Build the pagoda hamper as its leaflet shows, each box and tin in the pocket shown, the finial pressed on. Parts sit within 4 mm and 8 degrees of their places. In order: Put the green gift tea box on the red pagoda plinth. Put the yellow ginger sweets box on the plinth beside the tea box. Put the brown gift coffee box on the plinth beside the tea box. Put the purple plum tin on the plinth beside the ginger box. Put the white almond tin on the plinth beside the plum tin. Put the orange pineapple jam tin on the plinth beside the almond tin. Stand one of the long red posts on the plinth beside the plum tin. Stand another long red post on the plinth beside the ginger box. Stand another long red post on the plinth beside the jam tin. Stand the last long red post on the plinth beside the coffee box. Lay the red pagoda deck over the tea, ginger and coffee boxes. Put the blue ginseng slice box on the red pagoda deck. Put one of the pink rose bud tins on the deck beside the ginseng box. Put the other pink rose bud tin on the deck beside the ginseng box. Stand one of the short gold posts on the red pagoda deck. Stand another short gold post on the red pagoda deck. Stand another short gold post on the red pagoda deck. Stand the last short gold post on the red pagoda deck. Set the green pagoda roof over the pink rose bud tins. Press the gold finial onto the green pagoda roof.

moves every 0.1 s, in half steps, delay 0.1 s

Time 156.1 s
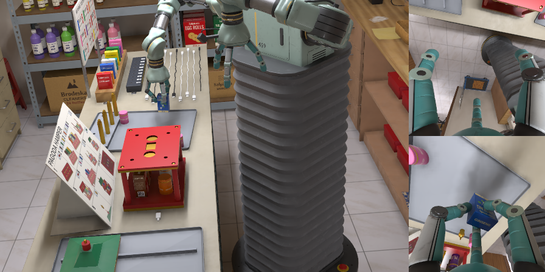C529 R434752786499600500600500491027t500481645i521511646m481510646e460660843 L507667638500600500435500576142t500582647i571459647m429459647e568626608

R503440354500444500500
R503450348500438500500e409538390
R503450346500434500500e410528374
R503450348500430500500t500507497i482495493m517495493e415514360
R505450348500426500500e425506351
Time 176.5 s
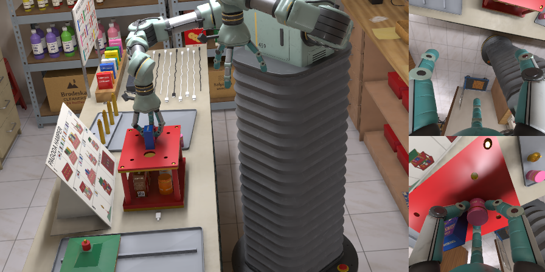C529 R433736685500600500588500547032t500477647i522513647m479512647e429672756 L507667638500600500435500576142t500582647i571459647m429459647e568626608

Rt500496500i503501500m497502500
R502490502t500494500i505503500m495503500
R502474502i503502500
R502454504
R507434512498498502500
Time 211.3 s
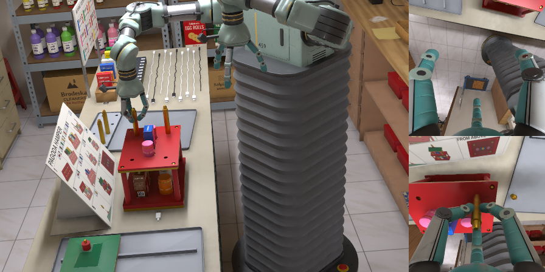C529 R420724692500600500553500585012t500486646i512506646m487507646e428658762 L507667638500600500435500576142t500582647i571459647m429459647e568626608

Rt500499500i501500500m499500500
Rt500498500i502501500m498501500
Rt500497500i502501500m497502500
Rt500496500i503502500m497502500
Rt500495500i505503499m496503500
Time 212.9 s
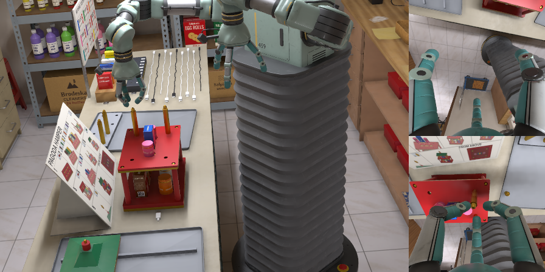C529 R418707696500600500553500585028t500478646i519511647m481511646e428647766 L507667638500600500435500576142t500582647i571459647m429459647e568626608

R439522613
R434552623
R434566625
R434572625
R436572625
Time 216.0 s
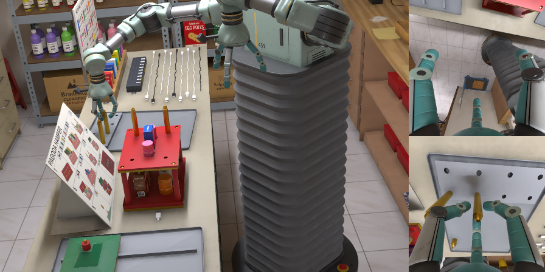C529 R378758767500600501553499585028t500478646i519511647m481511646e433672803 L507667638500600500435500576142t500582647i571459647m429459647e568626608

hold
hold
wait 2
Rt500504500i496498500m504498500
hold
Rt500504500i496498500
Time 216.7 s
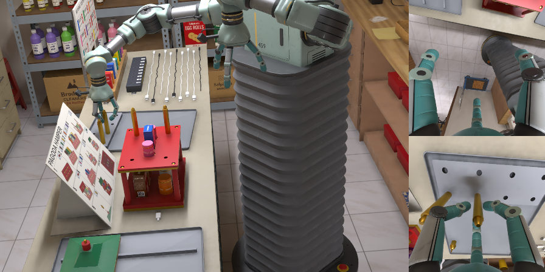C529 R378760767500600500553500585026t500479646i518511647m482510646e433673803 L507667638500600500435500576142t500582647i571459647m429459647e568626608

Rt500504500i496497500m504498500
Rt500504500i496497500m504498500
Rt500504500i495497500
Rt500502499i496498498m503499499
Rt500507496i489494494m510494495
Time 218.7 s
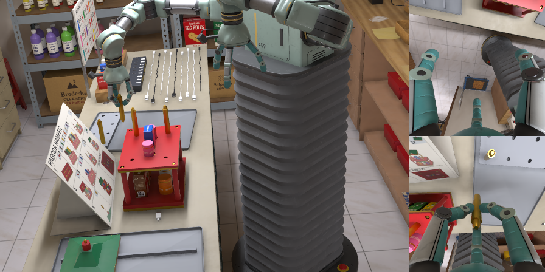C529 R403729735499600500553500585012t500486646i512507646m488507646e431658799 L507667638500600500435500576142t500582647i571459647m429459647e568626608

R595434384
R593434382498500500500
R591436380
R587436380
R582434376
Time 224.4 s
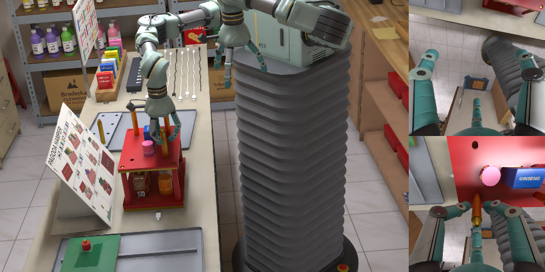C529 R447723652500600500553500585027t500478646i519511647m481511646e442658722 L508667638500600500435500576142t500582647i571459647m429459647e568626608

R489392523
R474392541
R461412562500502500500
R440448587500504500500
R427480603500504500500
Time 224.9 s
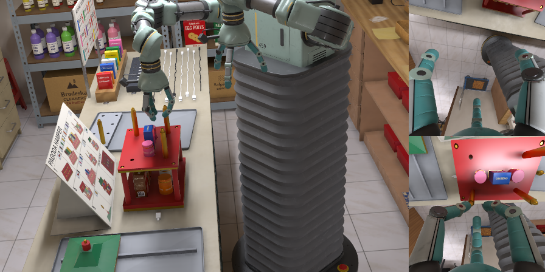C529 R443703657500600499553501585027t500478646i519511647m481511646e440644729 L508667638500600500435500576142t500582647i571459647m429459647e568626608

R415508616502506500500
R411526620502506500500
R412534622502506500500
R414538622500506500500
R416536622500508500500
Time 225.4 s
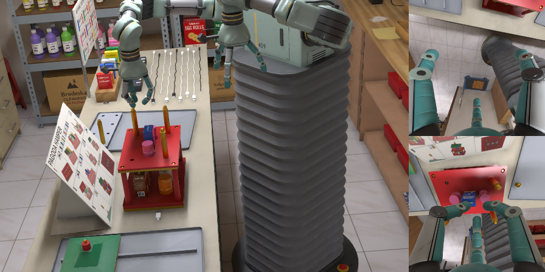C529 R425704682500600500557500582027t500478646i519511647m481511646e431644753 L507667638500600500435500576142t500582647i571459647m429459647e568626608

R416536622500508500500
R414534622500508500500
R414536622500506500500
R413536620500506500500
R413536620502506502500
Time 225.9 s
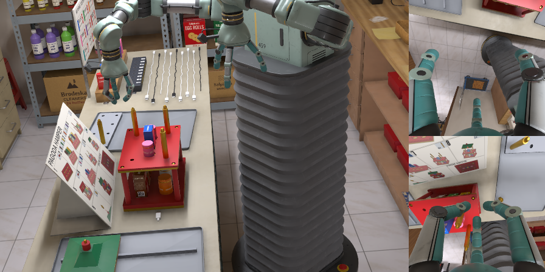C529 R405713710500600499561500579027t500478646i519511647m481511646e428650777 L507667638500600500435500576142t500582647i571459647m429459647e568626608

R413536620502508502500
R415540618
R421554612500506500500
R429572601
R446590579500504502500
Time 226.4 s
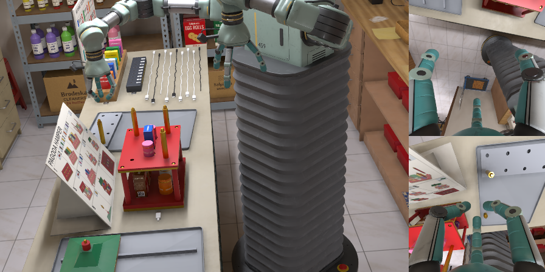C529 R385723736501600500565500576027t500478646i519511647m481511646e429655791 L507667638500600500435500576142t500582647i571459647m429459647e568626608

R464600552
R483590527500502502500
R496566510
R502534502
hold
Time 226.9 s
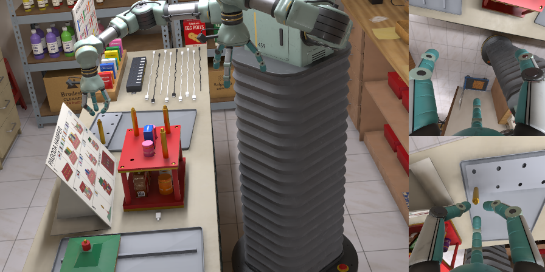C529 R376743748501600500566500575028t500478646i519511647m481511646e429666792 L507667638500600500435500576142t500582647i571459647m429459647e568626608

hold
R504496500
hold
R504500500
R506520496
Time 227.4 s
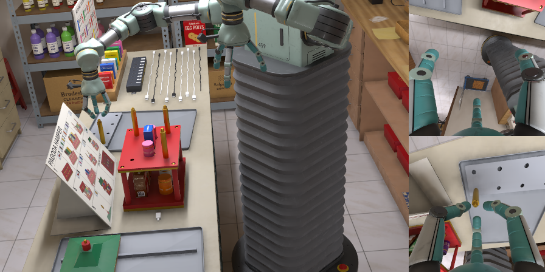C529 R376745748500600500567500575028t500478646i519511647m481511646e429667791 L507667638500600500435500576142t500582647i571459647m429459647e568626608

R506542494
R506558496
R504558498
R504550500500500502500
R504536500
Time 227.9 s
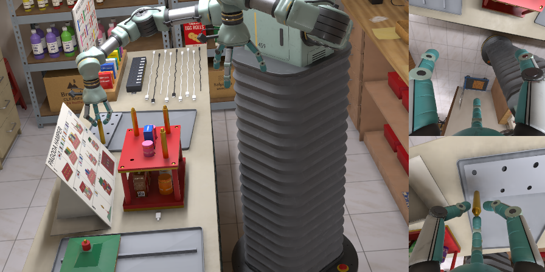C529 R376755748500600500567500575028t500478646i519511647m481511646e429672789 L507667638500600500435500576142t500582647i571459647m429459647e568626608

R506520500
hold
hold
hold
hold
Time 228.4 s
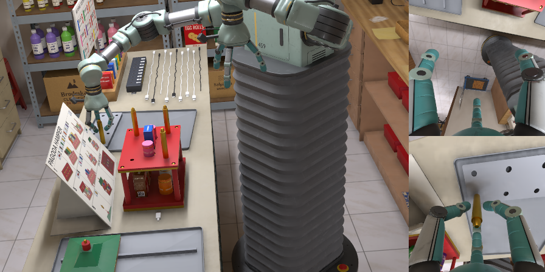C529 R376760747500600500567500575028t500478646i519511647m481511646e430675788 L507667638500600500435500576142t500582647i571459647m429459647e568626608

hold
hold
R504494498
R506494496
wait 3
Rt500504500i496498500m503498500
hold
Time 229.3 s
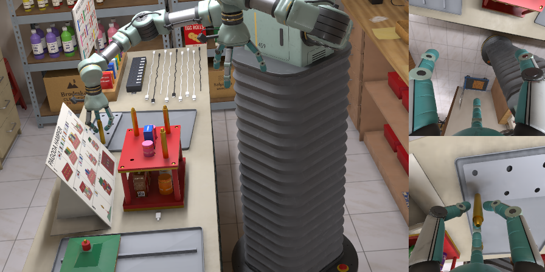C529 R377760747500600500567500575027t500478646i519511647m481511646e430675787 L507667638500600500435500576142t500582647i571459647m429459647e568626608

Rt500504500i496498500
Rt500504500i496497500m503498500
Rt500504500i496497500m503498501
Rt500504501i496497500m503498501
Rt500499500i499500500m502499500
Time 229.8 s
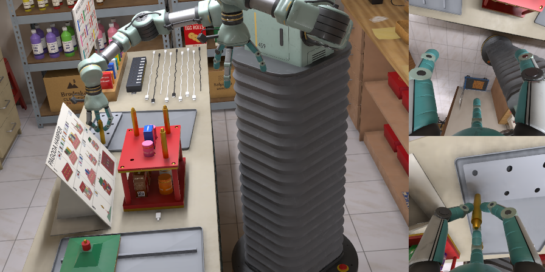C529 R377760747500600500567500575016t500485647i514508647m485508647e430675787 L507667638500600500435500576142t500582647i571459647m429459647e568626608

Rt500504497i493496496m506496496
Rt500510494i486492492m513493492
Rt500514493i483491489m516491490
R504488500t500510496i487493493m512494494
R504470500m512493493
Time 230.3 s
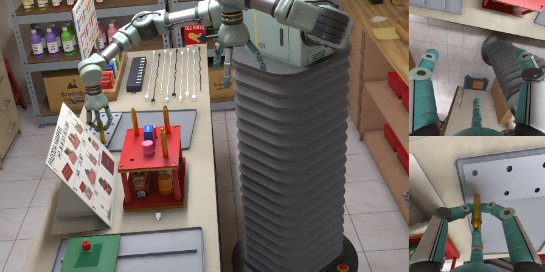C529 R377760747500600500567500575012t500486646i512506646m487507646e430675787 L507667638500600500435500576142t500582647i571459647m429459647e568626608

R510444502
R526416505
R544396508
R565386511t500510495i487493492m513493493
R571392513t500511494i485492491m515492491
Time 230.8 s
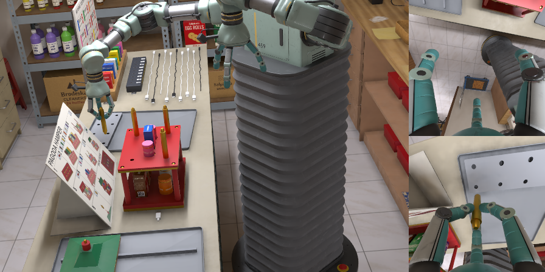C529 R381745748499600500566501575013t500486646i512506646m487507646e430667795 L507667638500600500435500576142t500582647i571459647m429459647e568626608

R563412511t500513493i483491489m517491490
R544440508i482490489m517490489
R524468503t500513493
hold
hold
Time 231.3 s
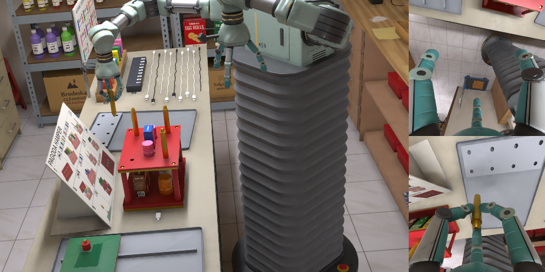C529 R392730750499600500567501575012t500486646i512506646m487507646e434659806 L507667638500600500435500576142t500582647i571459647m429459647e568626608

hold
hold
B501501500
B504504500
B509510500
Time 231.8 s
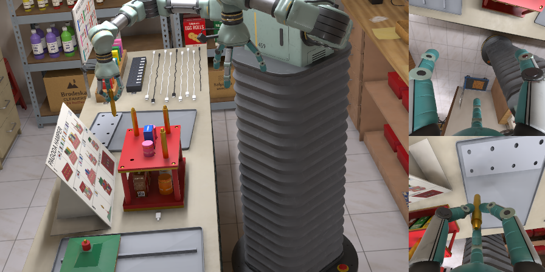C529 R391730750500600500567500575012t500486646i512506646m487507646e434659806 L507667638500600500435500576142t500582647i571459647m429459647e568626608

B514517500
B520524500
B525530500
B530536500
B534540500
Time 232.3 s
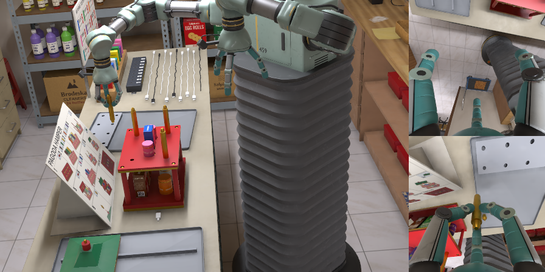C529 R391730734500600500567500575012t500486646i512506646m487507646e433659792 L507667623500600500435500576142t500582647i571459647m429459647e568627595

B538544500
B541548499
B543552499
B545554500
B547556500
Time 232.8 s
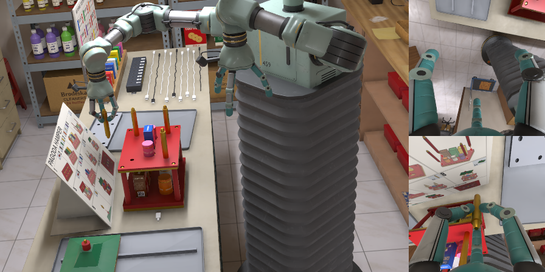C529 R391730703500600500567500574012t500486646i512506646m487507646e434659763 L507667592500600500435500576142t500582647i571459647m429459647e568626564

B549557500
B549557499
B548556500
B546555500
B544553500
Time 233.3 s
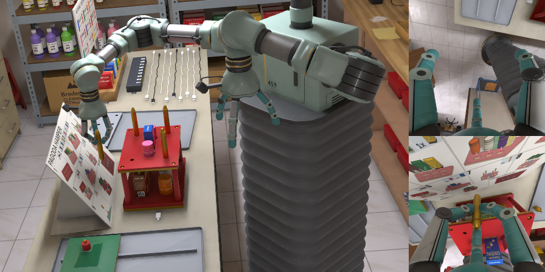C529 R391730664500600500567500574012t500486646i512506646m487507646e434659725 L507667552500600500435500576142t500582647i571459647m429459647e568626526

B542550499
B539546500
B536542500
B532537500
B527532499
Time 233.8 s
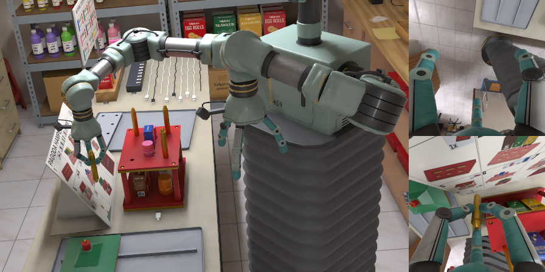C529 R392730632500600500567500574012t500486646i512506646m487507646e434659692 L507667520500600500435500576142t500582647i571459647m429459647e568626493

B522526500
B517520500
B511514500
B506507500
hold
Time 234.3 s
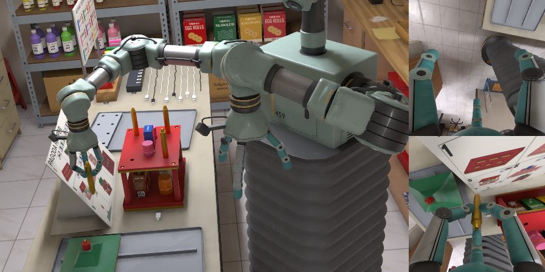C529 R392730618500600500567500574012t500486646i512506646m487507646e434659676 L507667506500600500435500576142t500582647i571459647m429459647e568626476

hold
hold
hold
hold
hold
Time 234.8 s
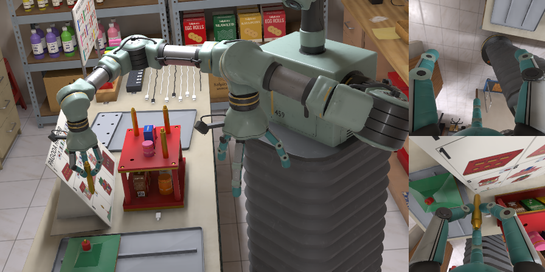C529 R391730619500600500567500574012t500486646i512506646m487507646e434659675 L507666507500600500436500576142t500582647i571459647m429459647e567626476

hold
hold
hold
hold
hold
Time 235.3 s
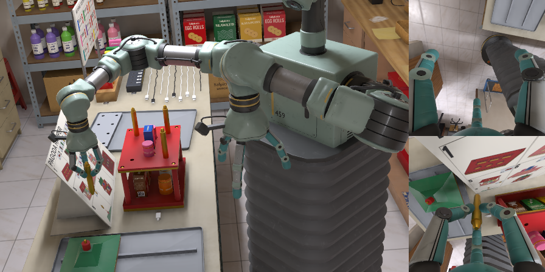C529 R391730618500600500567500574012t500486646i512506646m487507646e434659674 L507667506500600500435500576142t500582647i571459647m429459647e567626476

R506494502
R517482511
R529466531
R551446558i482491489m517489489
R570434583
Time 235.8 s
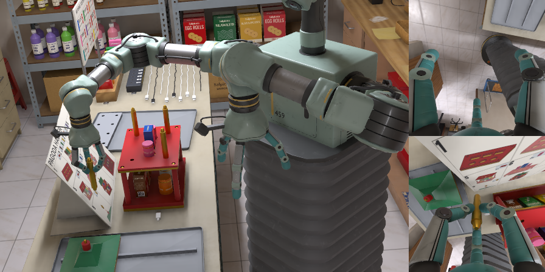C529 R394727621500600500567500574012t500486646i512506646m487507646e435658677 L507667506500600500435500576142t500582647i571459647m429459647e567626476

R585424598
R589424604
R587426600
R580434590502498498500
R563454569
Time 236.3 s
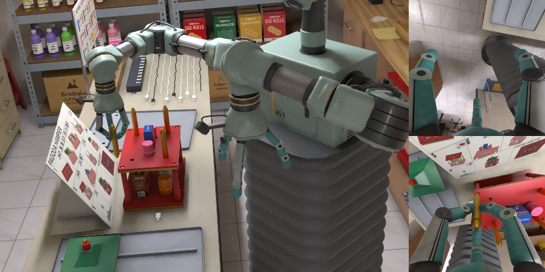C529 R412711643499600499567501574012t500486646i512507646m487507646e450658701 L507666507500600500435500576142t500582647i571459647m429459647e567626476

R546480550
R525510527
R513528511t500511494i485492491m514491491
R504530502t500509496i488493493m512492493
R504522500
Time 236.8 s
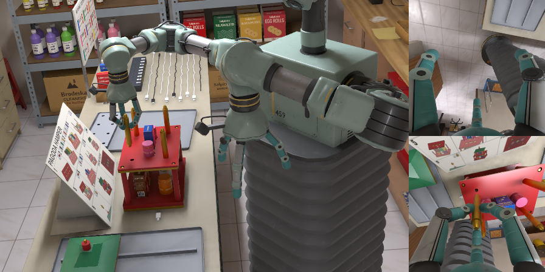C529 R420710652500600500566500575012t500486646i512507646m487507646e459662710 L507667506500600500435500576142t500582647i571459647m429459647e567626476

hold
hold
hold
R502512498
R502528494
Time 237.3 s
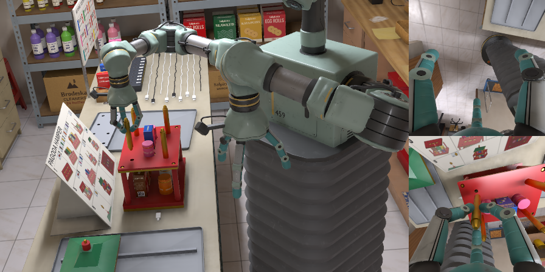C529 R420713652500600500566500575012t500486646i512506646m487507646e459662710 L507667506500600500435500576142t500582647i571459647m429459647e567626476

R502540494
R504538496
R504532498
R504524500
R504520500
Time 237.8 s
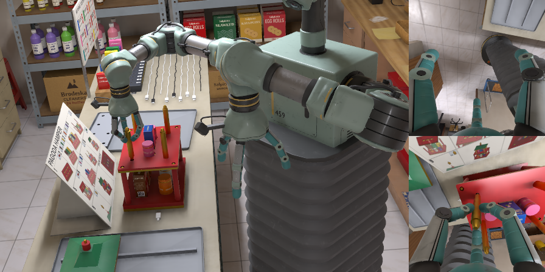C529 R420721651500600500566500575012t500486646i512506646m487507646e459662710 L507667506500600500435500576142t500582647i571459647m429459647e567626476

R504516500
R504510500
hold
hold
Rt500508496i490495495m510494495
Rt500503499i497498499m503498499
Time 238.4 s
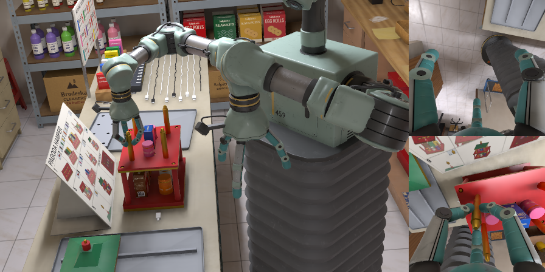C529 R420724651500600500566500575013t500486646i512506646m487507646e459662710 L507667506500600500435500576142t500582647i571459647m429459647e567626476

Rt500499500i501500500m499500500
Rt500498500i502501500m498501500
Rt500497500i503502500m497501500
Rt500496500i503502500m497502500
Rt500491500i508505500m493504500
hold
Rm496503500
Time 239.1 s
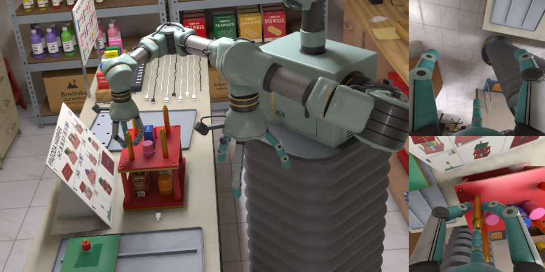C529 R420725651500600500566500575024t500480646i517509646m482510646e459662710 L507667506500600500435500576142t500582647i571459647m429459647e567626476

hold
R502494500i501501500
R502474500
R502450500
R500414496
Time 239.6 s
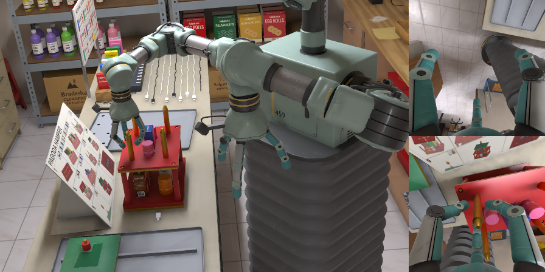C529 R420724651500600500566500575035t500475646i522513646m478513646e459662710 L507667506500600500435500576142t500582647i571459647m429459647e567626476

R494390490
R481390477
R468414463
R449462444
R437506429e439470427
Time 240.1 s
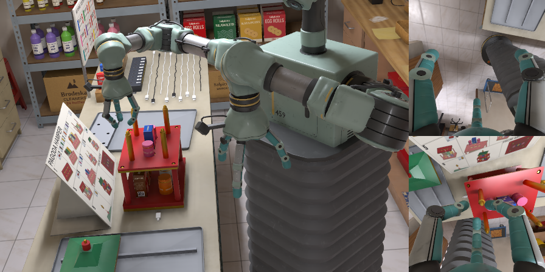C529 R416703648500600500566500575035t500475646i522513647m478513646e454659705 L507667506500600500435500576142t500582647i571459647m429459647e567626476

R432544409e436474417
R439562395
R451574384500502502500
R462576378
R472578373
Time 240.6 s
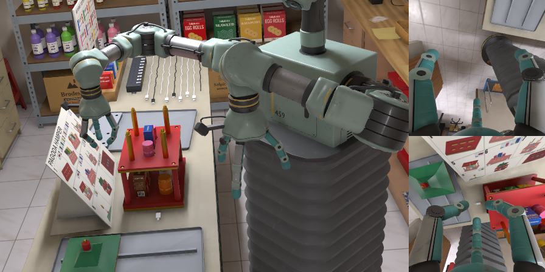C529 R402712627501600501566499575035t500475646i522513647m478513646e440654686 L507667506500600500435500576142t500582647i571459647m429459647e567626476

R478578371
R482578371
R486576371
R488576370
R490576372
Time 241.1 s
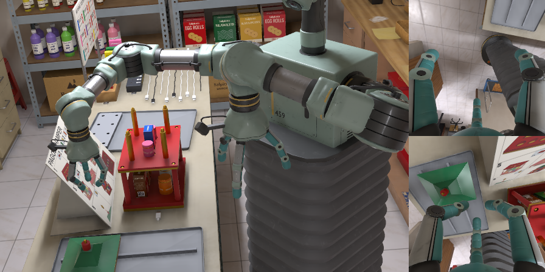C529 R395730598500600501567499574035t500475646i522513647m478513646e429661659 L507667506500600500435500576142t500582647i571459647m429459647e567626476

R491572382
R491566398
R495558434
R498550466
R502532492
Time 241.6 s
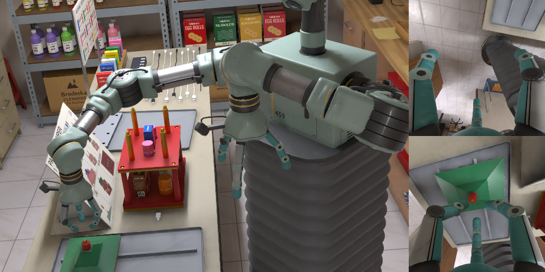C529 R393746573501600501567499574035t500475646i522513646m478513646e428671632 L507667506500600500435500576142t500582647i571459647m429459647e567626476

hold
hold
hold
hold
R502512500
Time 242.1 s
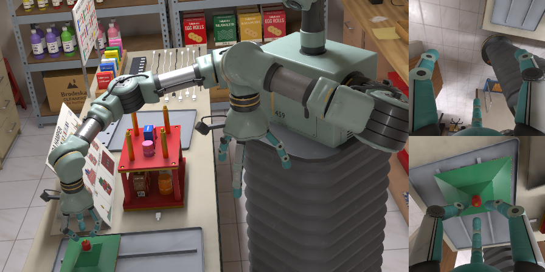C529 R392750572500600500567500574035t500475646i522513646m478513646e429673631 L507667506500600500435500576142t500582647i571459647m429459647e567626476

R502526500498500500500
R502538500
R502538500
R502534502
R502524502
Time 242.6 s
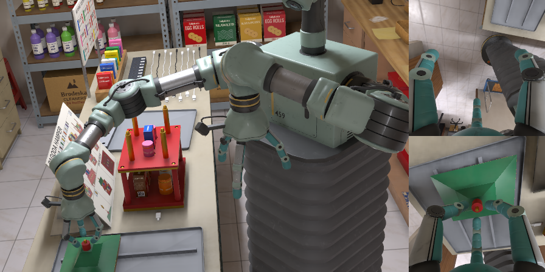C529 R392757572500600500567500574035t500475646i522513647m478513646e430677629 L507667506500600500435500576142t500582647i571459647m429459647e567626476

R504512502
hold
hold
hold
R502496502t500503500i497498500m503498500
Rt500504500i496498500m504498500
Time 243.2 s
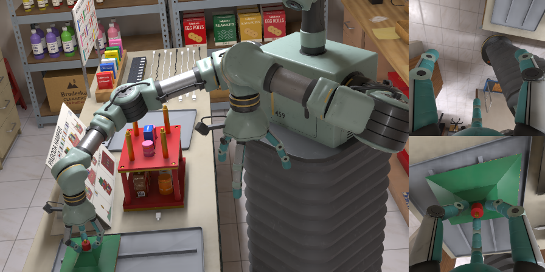C529 R392760572500600499567500574035t500475646i522513647m478513646e430680629 L507667506500600500435500576142t500582647i571459647m429459647e567626476

Rt500504500i496498500
Rt500504500i496498500m504498500
Rt500504500i496498500m504498500
Rt500504500i496498500m504498500
Rt500504500i496497500m500500501
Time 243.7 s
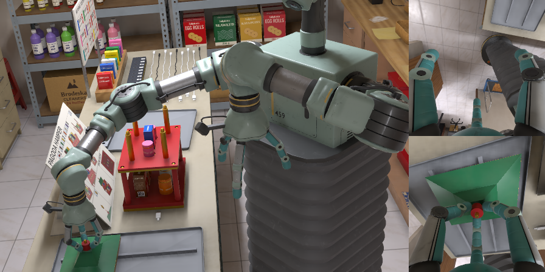C529 R392760572500600499567500574023t500481646i517510647m483510646e430679629 L507667506500600500435500576142t500582647i571459647m429459647e567626476

Rt500501500i498499499m501499499
Rt500507496i489494494m512493494
Rt500514492i481489488m520488488
R504494502
R504478502
R502456502i481490489m519489489
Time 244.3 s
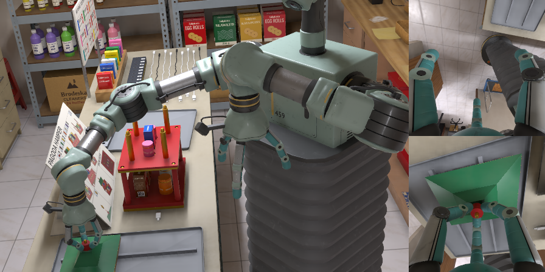C529 R392760572500600500567500575018t500483645i515508646m485509646e430680629 L507667506500600500435500576142t500582647i571459647m429459647e567626476

R502424500t500515493i480489488m520488488
R504396500t500517491i478488485m523487485
R504368500t500519490i476487484m525486483
R504352502
R504344504
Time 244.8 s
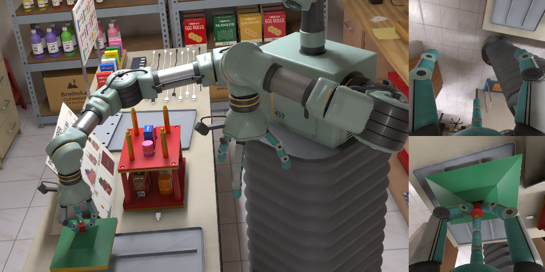C529 R392741572500600499567501574018t500484645i514508646m485509646e428670632 L507667506500600500435500576142t500582647i571459647m429459647e567626476

R508344508
R513348521
R522358541
R531380571
R540404596
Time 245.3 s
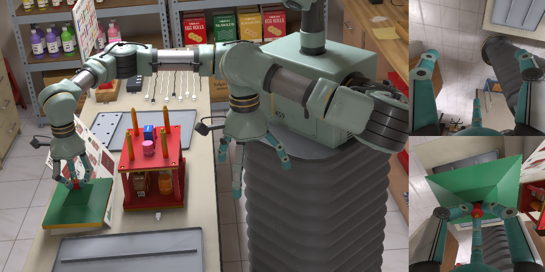C529 R394708576499600499567501574017t500484645i514508646m485509646e428650638 L507667506500600500435500576142t500582647i571459647m429459647e567626476

R549434618
R556456632
R560474639
R561480641
R561482641
